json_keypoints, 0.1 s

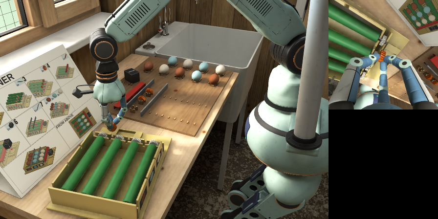R 456 300 95, 0 -1 -100, 17 -98 1, 8, tips 0 -18 148, 7 5 147, -7 5 147. Base. Camera -12 955 650, 34 -77 -55, -91 -41 0
{"arm": {"points": [456.1, 301.9, 214.8, 454.0, 313.9, 94.6, 458.8, 286.6, 95.0], "thumb": [0.0, -18.3, 148.5], "index": [6.8, 5.2, 146.6], "middle": [-7.1, 4.8, 146.6]}, "base": [0.0, 0.0, 0.000]}

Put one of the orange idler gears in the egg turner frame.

{"arm": {"points": [454.3, 312.0, 208.8, 452.9, 320.8, 88.7, 456.4, 301.1, 88.9], "thumb": [0.0, -11.2, 145.8], "index": [3.8, 1.1, 144.2], "middle": [-4.4, 1.2, 145.0]}}
